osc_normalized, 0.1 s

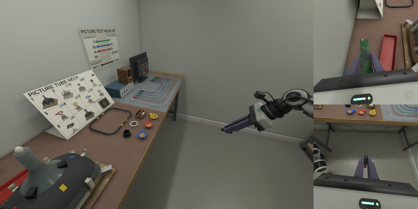R 518 -430 115, 38 45 -81, 76 -64 0, 13. L 466 613 104, 56 -17 -81, -29 -96 0, 38. Base. Camera 158 -16 529, 83 -15 -54, -17 -98 0

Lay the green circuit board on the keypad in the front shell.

[0.000, 0.000, 0.000, 0.000, 0.000, 0.000, 0.89, -0.004, -0.002, 0.005, -0.001, 0.000, 0.006, 0.46, 0.000, 0.000, 0.000]
